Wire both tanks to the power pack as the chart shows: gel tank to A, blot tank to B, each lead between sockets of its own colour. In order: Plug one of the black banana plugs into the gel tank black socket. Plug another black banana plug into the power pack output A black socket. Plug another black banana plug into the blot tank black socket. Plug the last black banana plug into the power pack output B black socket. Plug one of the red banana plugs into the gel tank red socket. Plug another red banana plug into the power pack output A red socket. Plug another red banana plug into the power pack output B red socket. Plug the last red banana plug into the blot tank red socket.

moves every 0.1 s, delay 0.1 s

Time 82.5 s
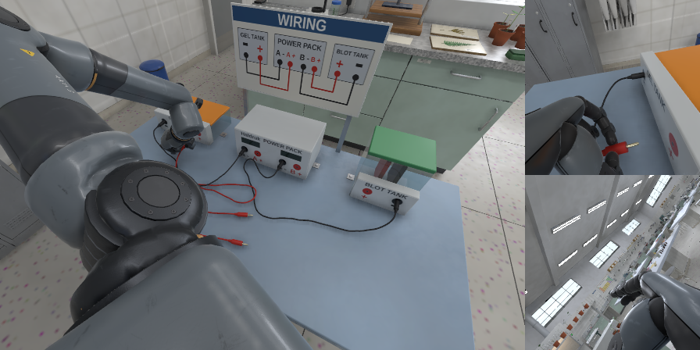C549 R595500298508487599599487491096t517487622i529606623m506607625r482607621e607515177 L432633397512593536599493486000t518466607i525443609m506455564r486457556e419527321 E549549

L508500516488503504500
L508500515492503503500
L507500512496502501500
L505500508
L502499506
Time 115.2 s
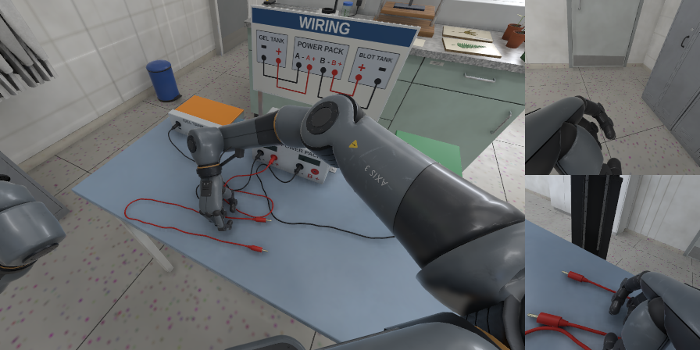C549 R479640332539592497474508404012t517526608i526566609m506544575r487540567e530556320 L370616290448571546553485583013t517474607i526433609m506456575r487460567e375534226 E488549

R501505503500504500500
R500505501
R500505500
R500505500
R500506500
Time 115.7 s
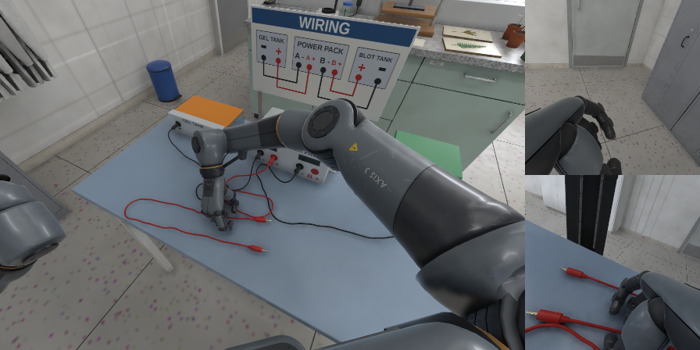C549 R479642332539592496470508405012t517526608i526566609m506544575r487540567e531558320 L370616290448571546553485583013t517474607i526433609m506456575r487460567e375534226 E488549

R500506500
R500506500
R500500500
Rt499499501
R500500500
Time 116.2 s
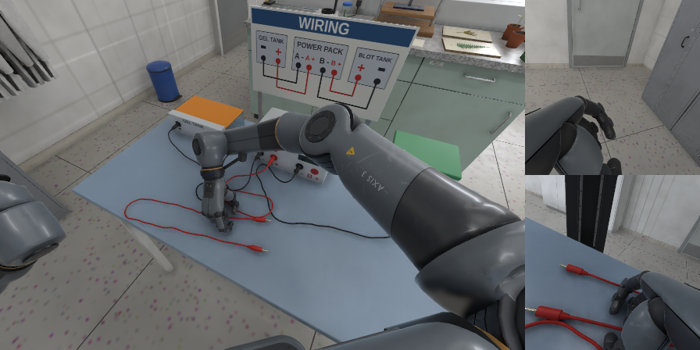C549 R479643333538592496470508405012t518527607i526566609m506544575r487540567e530559320 L370616290448571546553485583013t517474607i526433609m506456575r487460567e375534226 E488549

hold
hold
hold
R509500499
R518499498500499500500
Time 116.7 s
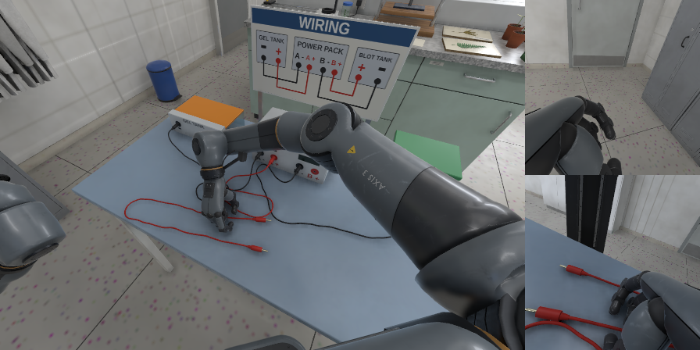C549 R479643333539592496470508405013t517526608i526566609m506544575r487540567e530559320 L370616290448571546553485583013t517474607i526433609m506456575r487460567e375534226 E488549

R523499498
R524499498499499500500
R524500499499498500500
R523500498500498500500
R521501498
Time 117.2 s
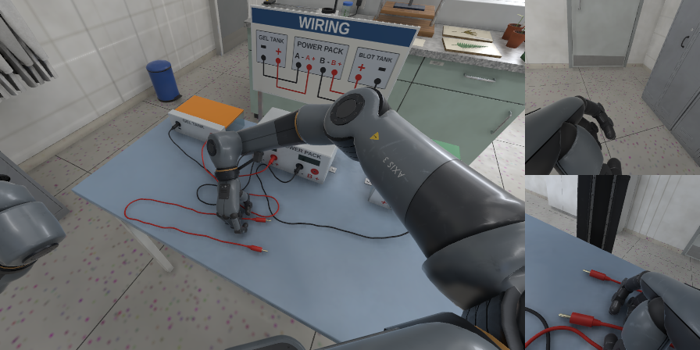C549 R491643332538592496472508404013t517526608i526566609m506544575r487540567e540554323 L370616290448571546553485583013t517474607i526433609m506456575r487460567e375534226 E488549

R518502499500499499500
R512501499
R505501499499500500500
R501501500
Rt501500500
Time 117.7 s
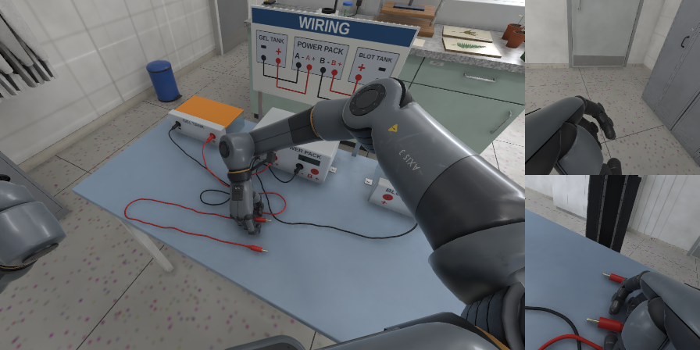C549 R498643331539592497473508404013t517526608i526566609m506544575r487540567e546552324 L370616290448571546553485583013t517474607i526433609m506456575r487460567e375534226 E488549

Rt501503500i500497500
Rt500505500i499495500
hold
Ri500495500
Ri500495500
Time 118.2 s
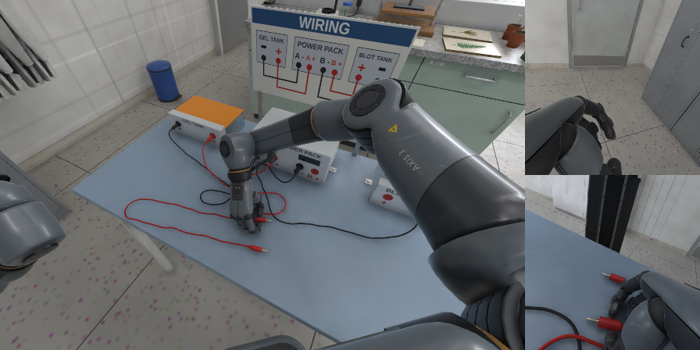C549 R498643331539592497473508404008t518529607i525562609m506544575r487540567e546552324 L370616290448571546553485583013t517474607i526433609m506456575r487460567e375534226 E488549

Rt500502500i500495500
Rt500502500i500495500
Rt500503500i500495500
Rt500499500i500499500
Rt500504499i500496498m500500499r500500499
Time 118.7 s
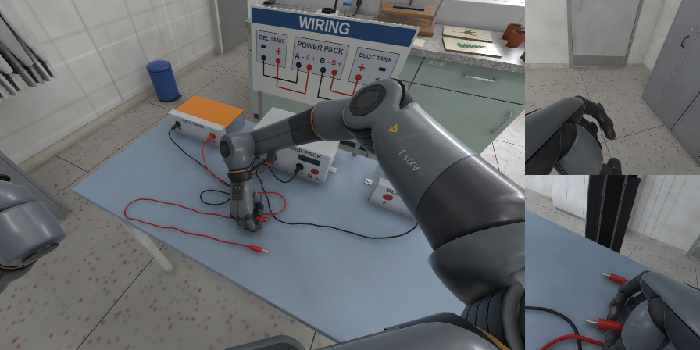C549 R498643331539592497473508404003t518531607i525556609m506544575r487540567e546552324 L370616290448571546553485583013t517474607i526433609m506456575r487460567e375534226 E488549

Rt501508497i500493495m500500497r500500497
Rt501511496i499490494
R500499500t501511496m500500497r500500497
R502489501501497500500m500500497r500500497
R505478502502494500500t502509497i500492496m500500497r500500497
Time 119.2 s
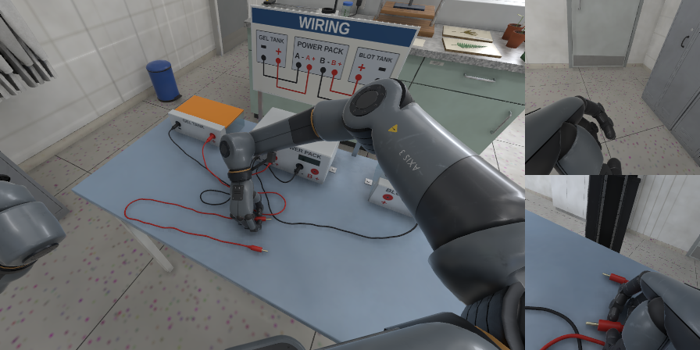C549 R498643331539592497473508404000t517532607i525554608m506544572r487540564e546552324 L370616290448571546553485583013t517474607i526433609m506456575r487460567e375534226 E488549

R511474504504489499500t502505498i500495497m500500497r500500497
R517476505505484499500t502504499i500496498m500500497r500500497
R520479507506482500500t502505498i500495497m500500497
R520483507506482500500t502507498i500494497m500500497r500501497
R520486507506482500500t502508497i500493496m500500497
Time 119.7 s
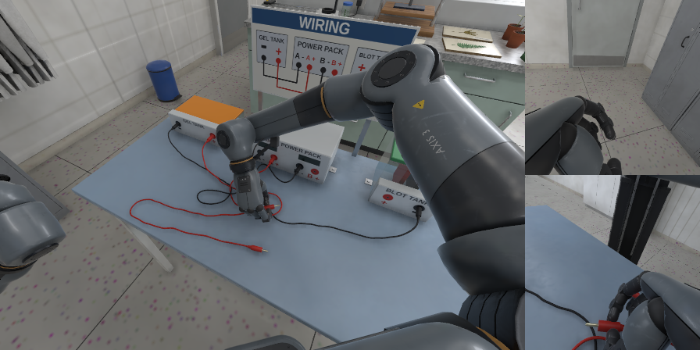C549 R505631335538592513496516401001t517532607i525554609m506544567r487540560e551539323 L370616290448571546553485583013t517474607i526433609m506456575r487460567e375534226 E488549

R520488507506482500500t502507498m500500497r500501498e509477495
R520491507506482501500t502508497m500501498r500501499e511477494
R520493507505482502500t501506497r500501499
R521496507505482502500t501504498i499495498r500501499
R521499508505482502500
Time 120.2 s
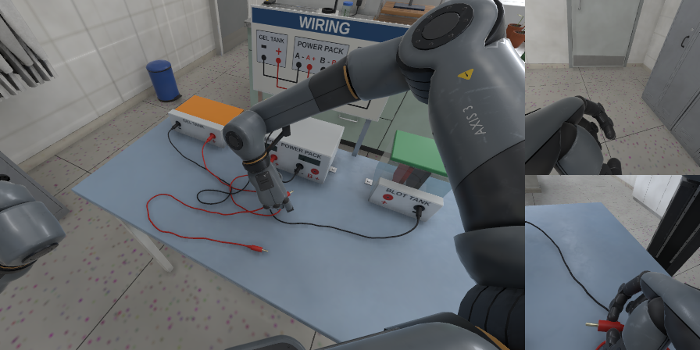C549 R516625339527590535529527408001t516533607i525554609m506545564r487542557e557527321 L370616290448571546553485583013t517474607i526433609m506456575r487460567e375534226 E488549

R521501508505481503500
R521504508505482504500
R521507509504482505500t502505498
R520511511502483505500
R517515512499487505500i500495497
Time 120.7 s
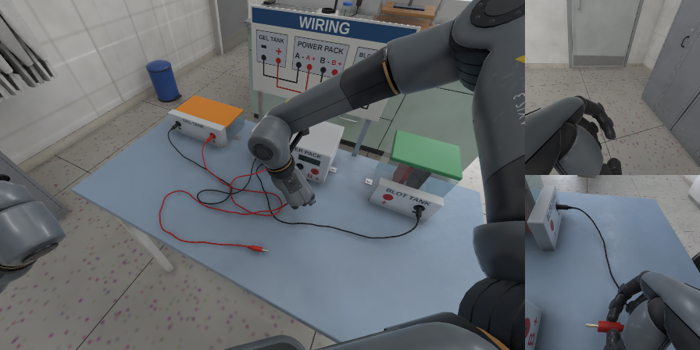C549 R527627345506587549556538426001t516532607i525554609m506545564r486543556e569522317 L370616290448571546553485583013t517474607i526433609m506456575r487460567e375534226 E488549

R512517510497492505500
R506511506498496503500
R502504502499499501500
R500500500
hold
